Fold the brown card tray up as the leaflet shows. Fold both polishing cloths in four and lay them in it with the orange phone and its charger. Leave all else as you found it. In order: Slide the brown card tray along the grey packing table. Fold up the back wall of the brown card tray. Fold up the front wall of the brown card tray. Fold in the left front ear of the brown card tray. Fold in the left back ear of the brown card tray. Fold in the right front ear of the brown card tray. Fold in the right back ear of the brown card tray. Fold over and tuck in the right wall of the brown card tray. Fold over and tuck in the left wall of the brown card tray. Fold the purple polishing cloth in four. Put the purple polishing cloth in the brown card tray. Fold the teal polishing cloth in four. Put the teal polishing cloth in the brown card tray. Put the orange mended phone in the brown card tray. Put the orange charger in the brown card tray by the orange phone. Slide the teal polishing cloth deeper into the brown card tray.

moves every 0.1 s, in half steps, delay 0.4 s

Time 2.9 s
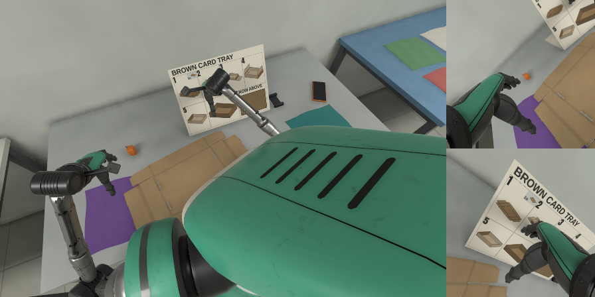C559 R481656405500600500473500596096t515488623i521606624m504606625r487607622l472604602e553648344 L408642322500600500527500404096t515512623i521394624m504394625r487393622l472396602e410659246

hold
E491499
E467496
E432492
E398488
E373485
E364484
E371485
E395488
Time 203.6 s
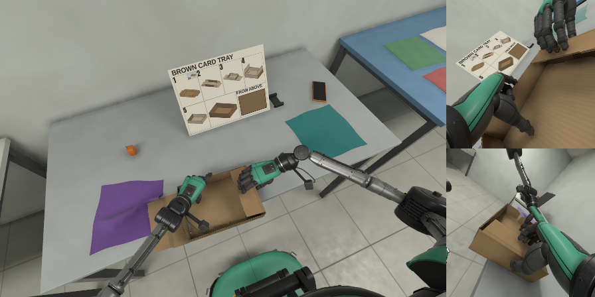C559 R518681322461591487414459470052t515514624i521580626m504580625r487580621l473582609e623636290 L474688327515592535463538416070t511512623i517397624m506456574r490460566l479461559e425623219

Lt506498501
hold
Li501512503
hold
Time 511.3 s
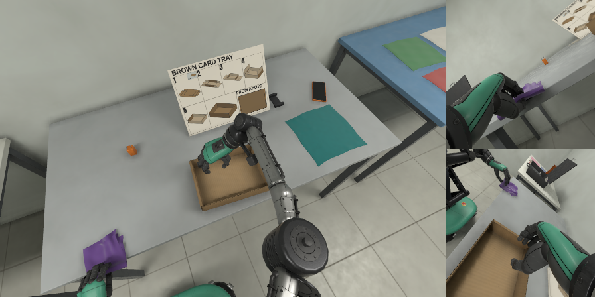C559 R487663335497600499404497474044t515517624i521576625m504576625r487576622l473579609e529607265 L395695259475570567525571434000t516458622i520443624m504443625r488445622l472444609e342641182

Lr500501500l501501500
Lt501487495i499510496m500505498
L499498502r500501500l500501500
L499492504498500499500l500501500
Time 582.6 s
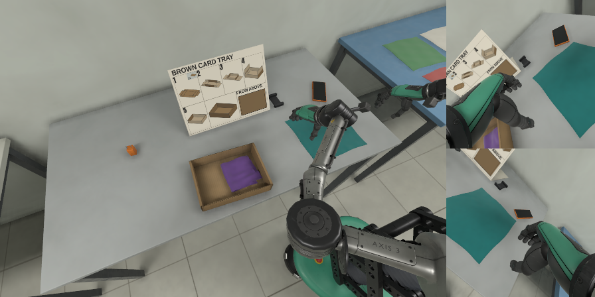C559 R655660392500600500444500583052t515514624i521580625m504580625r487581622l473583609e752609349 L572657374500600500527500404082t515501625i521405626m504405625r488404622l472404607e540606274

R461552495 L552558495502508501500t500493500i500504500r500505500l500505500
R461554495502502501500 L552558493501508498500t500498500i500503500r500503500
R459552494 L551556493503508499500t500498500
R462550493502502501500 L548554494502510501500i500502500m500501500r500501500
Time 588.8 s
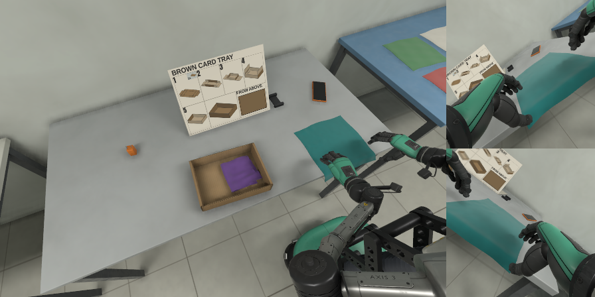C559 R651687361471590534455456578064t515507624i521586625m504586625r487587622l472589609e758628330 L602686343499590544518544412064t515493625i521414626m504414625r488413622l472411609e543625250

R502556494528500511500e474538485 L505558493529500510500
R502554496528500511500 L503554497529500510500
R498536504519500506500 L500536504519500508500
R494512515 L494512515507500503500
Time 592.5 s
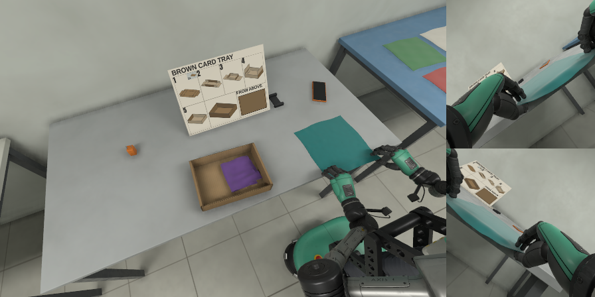C559 R653695359462571560462429560006t515536624i521557625m504556625r487554622l472555610e755637324 L602695341489571570511571430008t515466624i521444626m504443625r488444622l472444609e550635248

Rt500505500i500495500m500494500 Lt500493500i499505499m500505500
Rt500506500i500495499 Lt500492499i499504499m500501500
R500502500t500507500i500494499m500498499 Lt501483494i498510496m500504498
Rt501510497m501495497 Lt503473488i498517493m500507496
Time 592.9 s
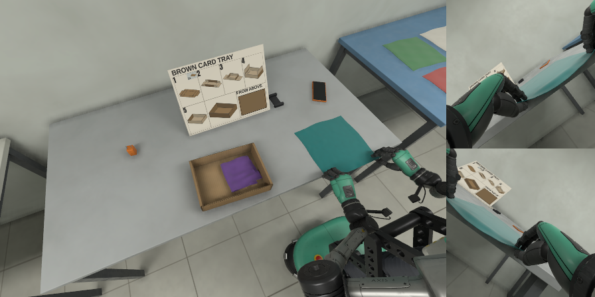C559 R653695359462571560462429559000t515539625i521553626m504552626r487548622l473549610e755637324 L602695340489571570511571430000t515463625i522449626m504449626r488451622l472450609e550634248

Rt502520492i498489496m501492496 Lt504467484i498520491m500509495
Rt503532486i497482492m501489495
Rt504535485i498482492m501489495
Rt504535485
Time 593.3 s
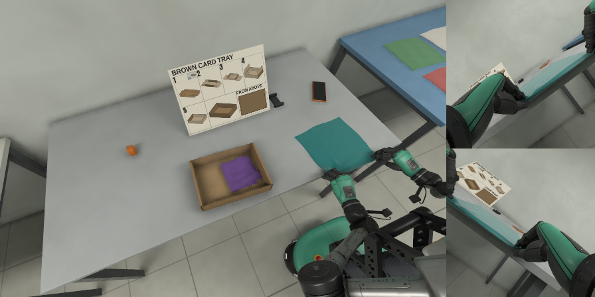C559 R653695359462571560462429559000t515539626i522551626m504551626r487547622l473549610e755637324 L602695340489571570511571430000t514462626i521449626m504451625r488453622l472451609e550634248

hold
hold
hold
hold
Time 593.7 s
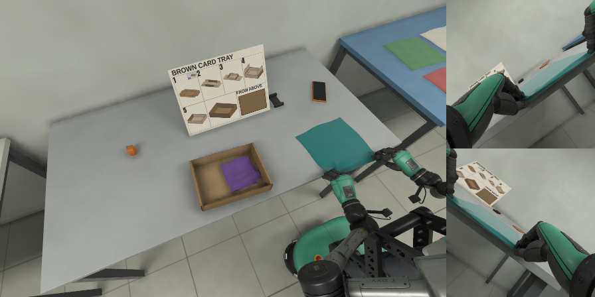C559 R653695359462571560462429559000t515541626i521551626m506548626r487547622l473549610e755637324 L602695340489571570511571430000t514461625i521449626m503452625r488453622l472451609e550634248

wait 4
R499490502 L499490502
R499480502496498500500 L499480502498500499500
R498474506 L498474504496500498500
R498472506496500498500i499481491 L498476506496500498500
R497472507 L497476507496500498500
R496472509496500498500 L496476509496500498500
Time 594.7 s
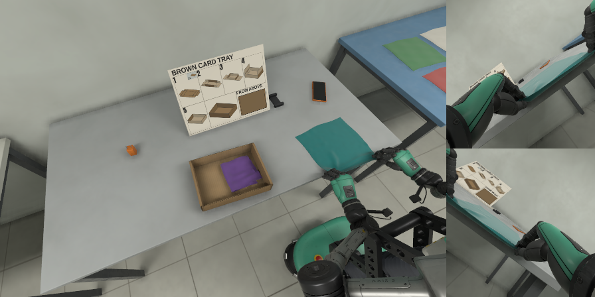C559 R653693359462572558461430560000t515541626i520551626m507549627r487547622l473549610e756636324 L602692340489571569511570429000t514461625i521449626m503452625r488453622l472451609e549634247

R495474513496500498500 L495476511496500498500
R494474515494500498500 L493476512496500498500
R493474517491500496500e501482518 L492476514491500496500
R491472518485500494500 L491476516483500493500
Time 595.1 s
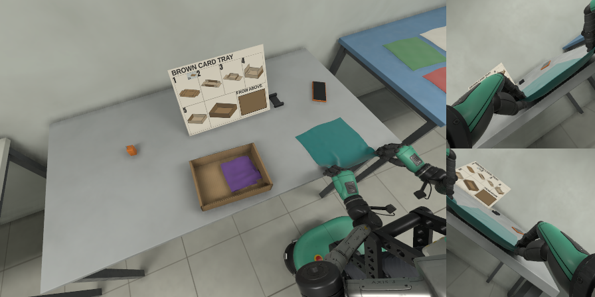C559 R653688360462573557461432562000t516542626i521551626m507549627r487547622l473549610e758633325 L602688342490573568512568428000t514461625i521449626m503452625r488453622l472451609e547631247

R491474522481500492500i498480491 L492476519480500492500
R491476522480500492500 L492478520479500494500
R490476524479500494500 L491478522481500494500
R490476524479500494500 L488478523481500492500
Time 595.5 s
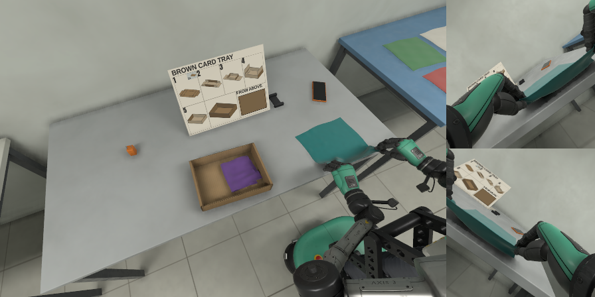C559 R651683363464578552459437566000t516542626i521552626m507549627r487547622l473549610e758630328 L600683345492578562514563423000t514461625i521449626m503452625r488453622l472451609e545628247

R489476528480502492500 L488478523480500492500
R489478528480500492500 L488482523480500492500
R488480530480500492500 L489482526480502492500
R487482531480500492500 L489484528479502494500
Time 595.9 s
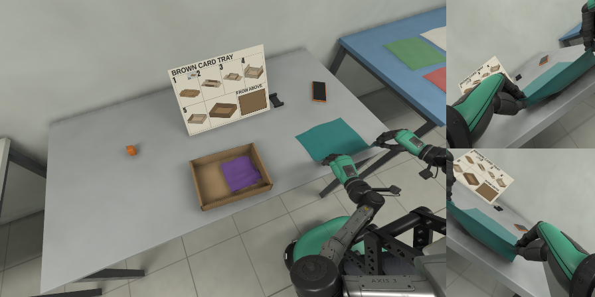C559 R649679368469586540456449574000t517542626i522552626m507549627r487547622l473549610e758626332 L599679349496586551517551416000t514461625i521449626m503452625r488453622l472451609e543624250

R487484531480500492500 L489486528479500494500e491478533
R487486531480500492500 L489488528480500492500
R486486533479500494500 L486488529480500492500
R486488533479500494500 L486490529480500492500
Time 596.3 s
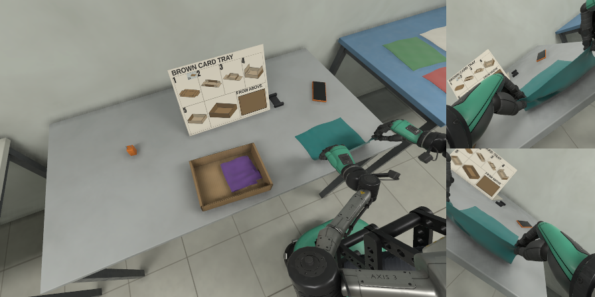C559 R647675373474593527454463580000t517543625i522552626m507549627r487547622l473549610e756624337 L596676353501593538518537409000t514460625i521449626m503452625r488453622l472451609e541620254

R486490533480500492500 L485490531479500494500
R487492531481500492500 L488492530481500494500
R492494520489500495500 L492494519489500495500
hold
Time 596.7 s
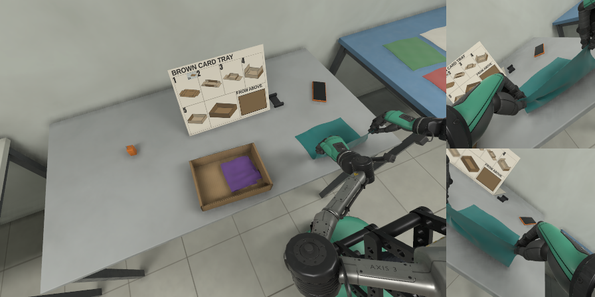C559 R644673380479597512452479585000t517543625i522552626m507549627r487547622l473549610e752621342 L594674359507597523521521404000t514460625i521449626m503452625r488453622l472451609e540617261

hold
hold
hold
hold
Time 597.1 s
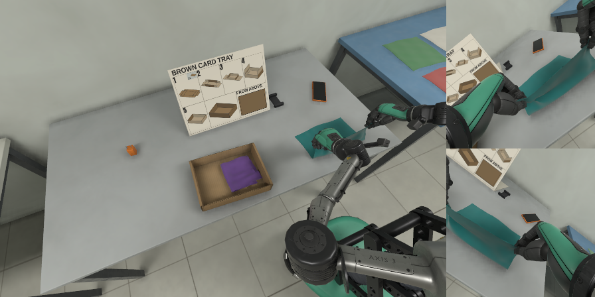C559 R643672384482598505451487586000t517543625i522552626m507549627r487547622l473549610e748621346 L593673363510598516521513403000t514460625i521449626m503452625r488453622l472451609e540616265

hold
R500502500
hold
hold
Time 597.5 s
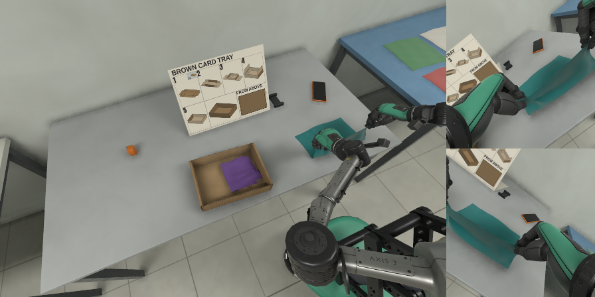C559 R643672383482598505451486586000t517543625i522552626m507549627r487547622l473549610e748621346 L593673362510598516521514403000t514460625i521449626m503452625r488453622l472451609e540616265

hold
R495498513491500496500e488492514 L493500512490500498500
R489498528483500493500e475488524 L488500525483500495500
R485498537480500492500 L486498533480500492500
R486498535480500492500 L487500531480500492500
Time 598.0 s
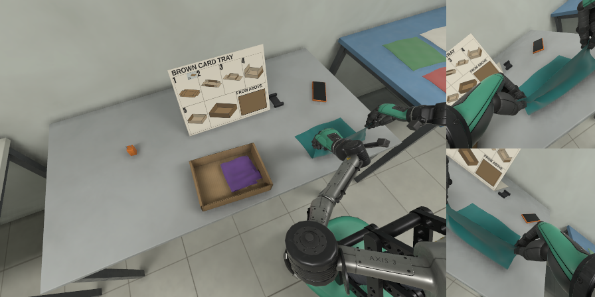C559 R643672383482598505451486586000t517543625i522552626m507549627r487547622l473549610e748621346 L593673362510598516521514403000t514460625i521449626m503452625r488453622l472451609e540616265

R486500533479500494500 L488500530480500492500
R487500531479502494500 L487502527481500492500
R487504531480500492500 L487504527481500492500
R487506531481500492500 L489506528479500494500
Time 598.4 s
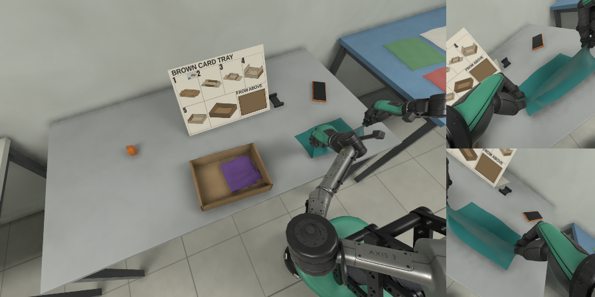C559 R641672388487599494451498587000t517543625i522552626m507549627r487547622l473549610e742619351 L591673367514599505522502402000t514460625i521449626m503452625r488453622l472451609e541614271

R487508531481500492500 L489508528479500494500
R488510530480500492500 L487508527481500492500
R489510528481500492500 L488510525481500492500
R489514526481500492500 L488512523481500492500
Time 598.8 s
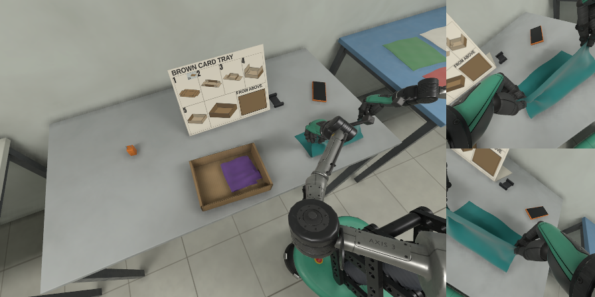C559 R638673394492598480451514586000t517543625i522552626m507550627r487547622l473549610e734619355 L589674372519598491521487403000t514460625i521449626m503452625r488453622l472451609e544614279

R489514526481500492500 L491514522479500494500
R490516524480500492500 L491516522479500494500
R493518523481500492500 L492516520481500494500
R492520520481500492500 L491518518483500493500
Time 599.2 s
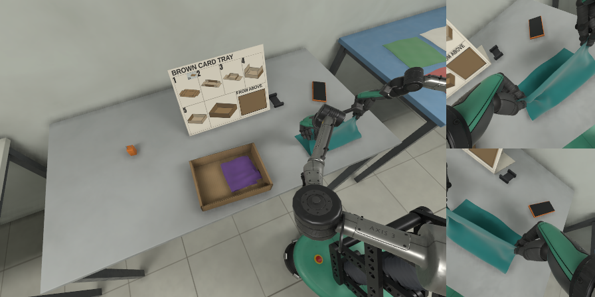C559 R636675400497594467452528583000t517543625i522552626m507550627r487547622l473549610e725619358 L586676377525594477520472406000t514460625i521449626m503452625r488453622l472451609e548614287

R493520517485502494500 L491518516485500494500
R494520515491502496500 L493518512489500495500
R497522514493500497500 L495518511492500499500
R495522511493500497500 L496520509494500500500
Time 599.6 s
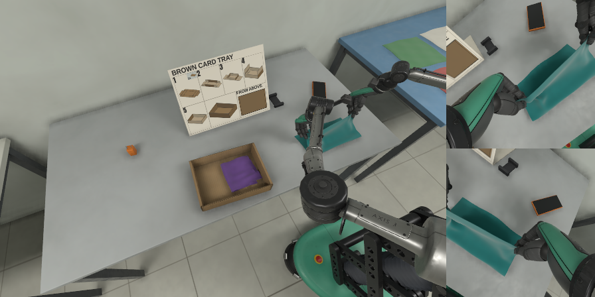C559 R634679404502589454454542578000t517544625i522552626m507550627r487547622l473549610e713618359 L585679381529589464518458411000t514460625i521449626m503452625r488453622l472451609e555615295

R497514507
L497506501498500499500t505470486
hold
hold
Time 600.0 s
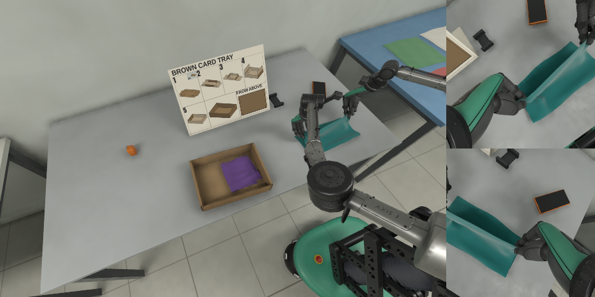C559 R633684407505584446456550574000t517544625i522552626m507550627r487547622l473549610e705618359 L584683383532584457516450415000t514460625i521449626m503452625r488453622l472451609e560616301

R502506501498500499500 L499504502
R501512503496500498500 L498510504496500498500
R498518504494500498500 L498516506494500498500
R498518506494500498500 L497518507494500498500
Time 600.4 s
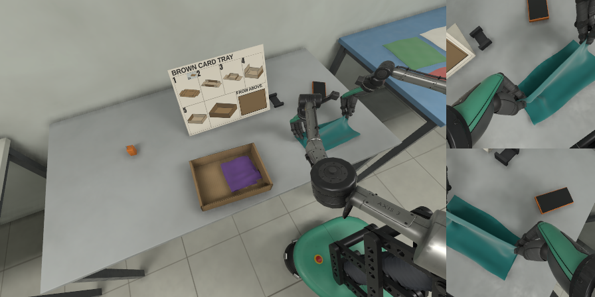C559 R633685407505584446456551574000t517544625i522552626m507550627r487547622l473549610e703618359 L584684384532584456516449415000t514460625i521449626m503452625r488453622l472451609e561616301

R498518506494500498500 L497518507494500498500
R498516504496500498500 L500514506494500498500
L499508502
L500502500
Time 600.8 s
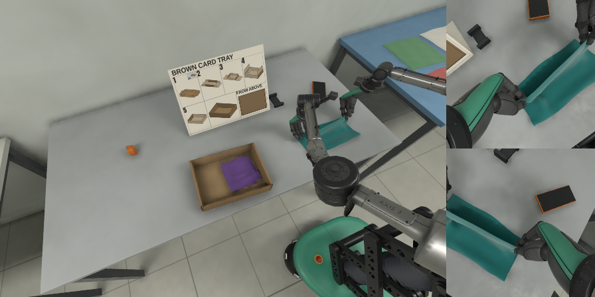C559 R633688408506582443457553573000t517544625i522552626m507550627r487547622l473549610e699618359 L583687384533582454516447417000t514460625i521449626m503452625r488453622l472451609e565617304

hold
hold
R500500500
Rt502530486i497480491 Lm502507496
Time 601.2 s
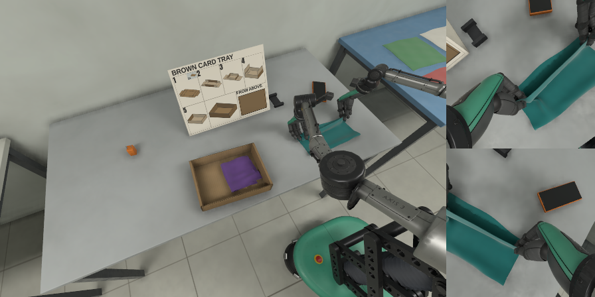C559 R632690409506581441457556571000t517544625i522552626m507550627r487547622l473549610e695618358 L583689385535580451515444419000t514459625i521449626m503451625r488453622l472451609e568617307

R501498498t501519491i498488495m497495495r500505500l499505500 L501498498t504480491i499511495m501500498r499495500l499495501
R503496497t499498498i500503499m498508499r500511500l498511501 L500496496t502500498i500495500m500489500r500489500l499487501
R504496495t498483499i499514500m498515499r499519500l498519501 L500496494t501514500i499485500m501486500r499477502l500480501
R505496493t499480499i499514498m500520500r500514500l500514500 L500496494t501517500i499485499m501485500r500483500l501485500
R502494494t499482500i499513499m500513499r501509500 L502494494t501516501i499486499m501489500r500491499
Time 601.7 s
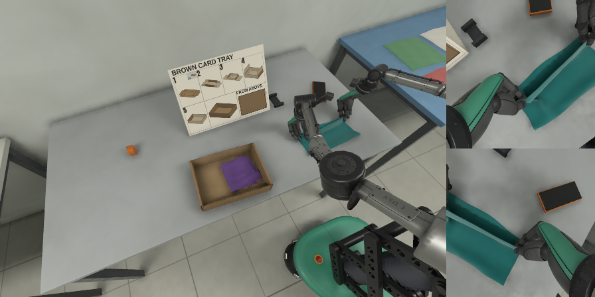C559 R632690409506581441457555571000t517544625i522553626m507550627r487547622l473549610e695618358 L583689385534580451515444418000t514459625i521449626m503451625r488453622l472451609e568617306

R504494495t500493500i500505499m500505499r501505500l501505499 L500494494t500506500i500494499r501498499l501496499
R502494494 L502494494i500498500
R502496494 L500496494r500499500
R502496494 L500496494
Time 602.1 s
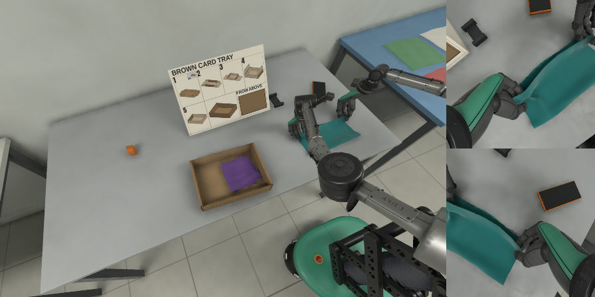C559 R633690407506581441457555571023t515529624i521566625m504566626r487565622l472567610e698619358 L583689384534580451515444418021t515472624i521435625m504436625r487432622l472432610e566617305

R503496497 L500496496
R500496504 L497498503502500501500
R497498514504500502500 L494498510504500502500e500492506
R494500519506500502500 L491500518506500502500e503490508
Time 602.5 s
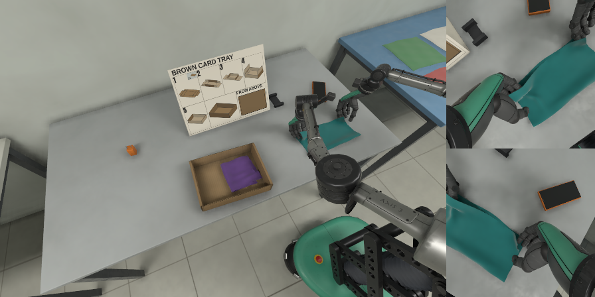C559 R634689407506581441457555571029t515525624i521569625m504569625r488568622l472570610e700619359 L583688383534580452515444418029t515475624i521431625m504431625r488431622l472429609e564617304

R498500521506500502500 L490500520507500503500e507494509
R496500520506500502500 L491500518506500502500
R496500520507500503500 L489500515506500502500
R496502520507500503500 L489500515506500502500
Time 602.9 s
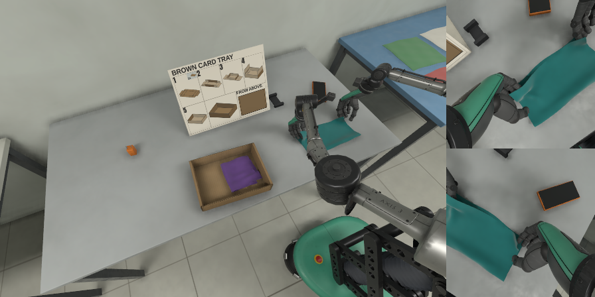C559 R633688408506582442457554572029t515525624i521569625m504569625r488569622l472571610e699619359 L582687384534582453516446417029t515475624i521431625m504431625r487431622l472429609e564616305

R497500518506500502500 L491500518506500502500
R497500512
L498500504502500501500
hold
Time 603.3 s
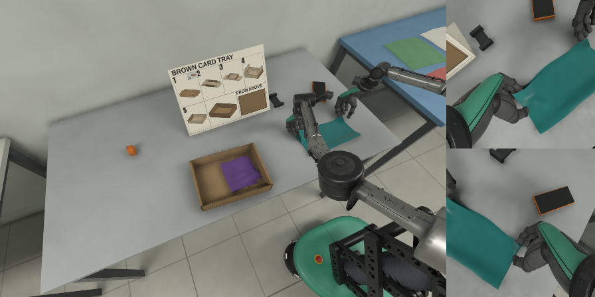C559 R633689413505584446456550574029t515525624i521569625m504569625r488569622l472571610e696617359 L580688388532584456516449415029t515475624i521431625m504431625r487431622l472429609e566616306

hold
hold
hold
R500496500502500501500 L496498505502500501500
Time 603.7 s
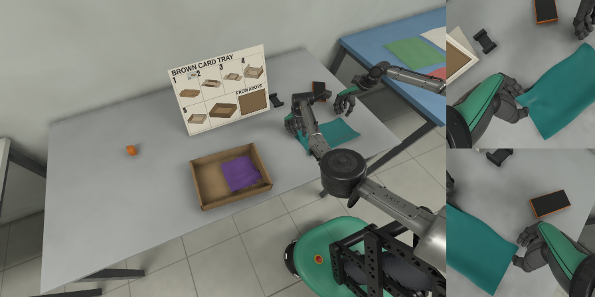C559 R632689415504585447456549575029t515525624i521569625m504569625r488569622l472571610e694617358 L579688390532585458517451414029t515475624i521431625m504431625r487431622l472429609e567615307

R499492502504500502500 L494498508504500502500
R499490502506500502500 L493496512506500502500
R497490501506500502500 L492496514506500502500
R499490502 L490496513506500502500
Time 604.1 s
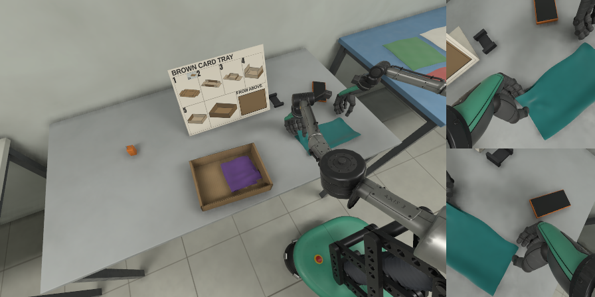C559 R632688415504585448455548576029t515525624i521569625m504569625r488569622l472571610e695617359 L579688391531585459517452414029t515475624i521431625m504431625r487431622l472429609e567615307

R499490502506500502500t500496500i500504500m500504500r500504500l500504500 L491496511506500502500t500504500i500497500m500496500r500496500l500496500
R500482500509500504500t500492500i500508500m500508500r500508500l500508500e536498508 L490484504509500504500t500506500i500494500m500494500r500494500l500494500
R502472496513500505500 L489468500513500505500i500495500
R503460493519500508500 L485454494519500508500
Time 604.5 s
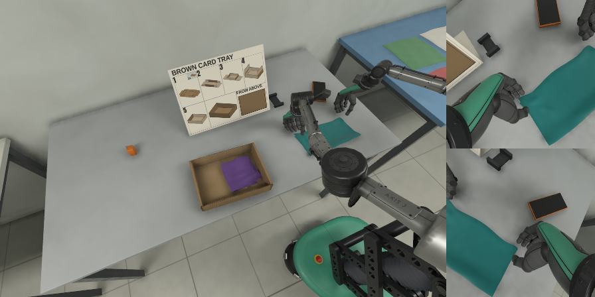C559 R632687415503587451455545577029t515525624i521569625m504569625r488569622l472571610e698617359 L577687393530587461518455412029t515475624i521431625m504431625r487431622l472429609e568615308

R503456493520500508500 L485448494521500506500
R504460491519500508500 L485452494521500506500
R501466492517498507500t500497500i500502500m500503500r500503500l500503500 L487460495517500507500t500503500i500497500m500497500r500497500l500497500
R497480492511492505500t500492500i500508500m500508500r500509500l501508500 L489474491511500505500t500508500i500492500m500492500r500492500l500492500
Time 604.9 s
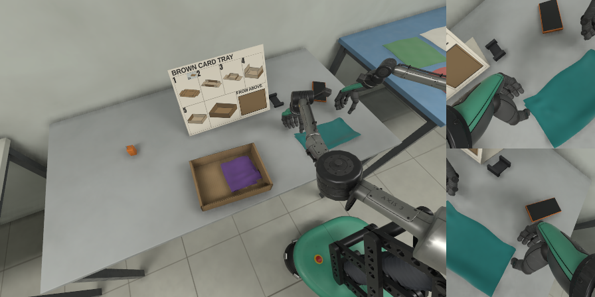C559 R632682415500591459453536581044t515518624i521576625m504576625r488576622l472578610e707617360 L575682394527591469519464409040t515480624i521426625m504426625r487425622l472423609e561614303

R495494491506486502500t500487500i500513500m500513500r500514500l501512499 L491484485506498502500t500510500i500490500m500491500r500490500l500490500
R490500487503480503500t500483500i500517500m500516500r500517500l500514497 L492490482501498503500i500493500r500493500
R489502485505476504500t500482500i500517500m500518500r500517500l500513495 L491488481501498503500e480488479
R488502482505474504500t500487500i499509501m500513500r500512499l500510496 L489488478502498505500
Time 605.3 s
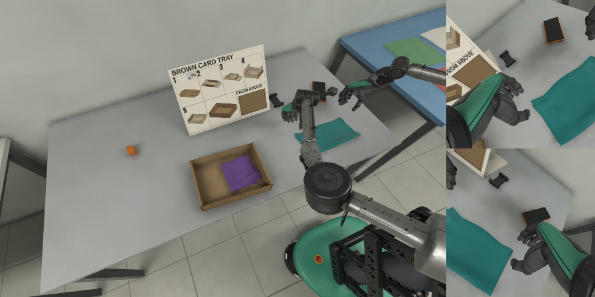C559 R632675414496596471449524583054t515512624i521581625m504582625r488582622l472584610e716617360 L572673393522596481521477405050t515485624i521421625m504420625r487420622l472418609e553612296

R486502481505472504500t500493500i499504501r500507499l500507497 L487486473504498506500
R484500481507470505500i500502500 L485484472504498506500
R483502478507468505500r500501500 L486484471505498504500
R483502478507466505500 L486484471504496506500
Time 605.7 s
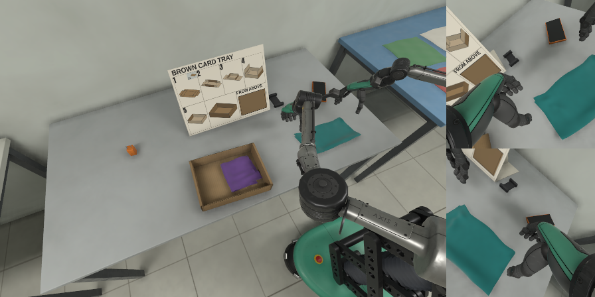C559 R630676411499596473437520575092t515494624i521600625m504600625r488600622l473597606e717618360 L570672389520596483523479405060t515491624i521416625m504416625r487415622l472413609e549610291

R483502478507466505500 L485484468504496506500
R484502476507464505500e496500498 L485484468504496506500
R482504475507464505500e494500500 L485484468504498506500
R482502475508462506500 L485482468504498506500
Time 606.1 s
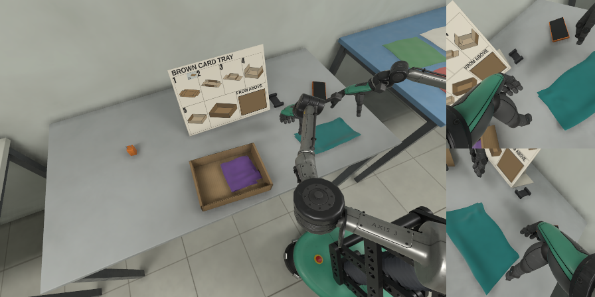C559 R626676407501598478420514558096t515491624i521602625m504602625r488603621l473601604e717619359 L566668383516598487526484405060t515491624i521416625m504416625r487415622l472413609e544609284

R482504475508462506500 L484482465504498506500
R482502475506462507500 L484482465504496506500
R482502475507464505500 L483482467504496506500
R482502475507464505500 L485482468504496506500
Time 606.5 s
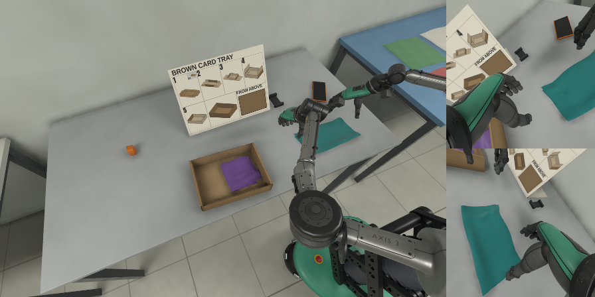C559 R623677403503599483408509539096t515492624i521602625m504602625r488603621l473600604e715619359 L563665377512599491528487405060t515491624i521416625m504416625r487415622l472413609e541607277

R484502476508464506500 L485482468504498506500
R485502479507466505500 L484484470504498506500
R485502479507468505500 L485484472504496506500
R485502479505470504500 L487484473502496505500
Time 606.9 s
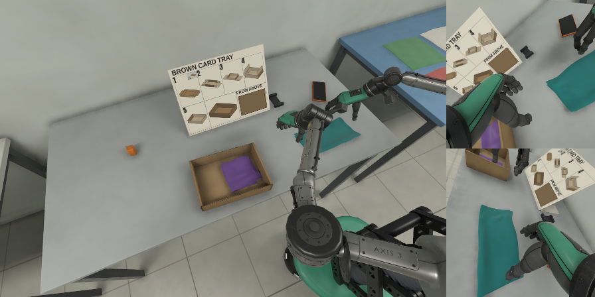C559 R619677398503599489401504513096t515492624i521602625m504602625r488603621l473600604e713621358 L560662371508600494531492405060t515491624i521416625m504416625r487415622l472413609e538605269

R487504479505470504500 L487486473502498505500
R488502482505472504500 L488488476502498505500
R489502485505476504500 L490488477503498503500
R491502485505478504500 L491490479503498503500
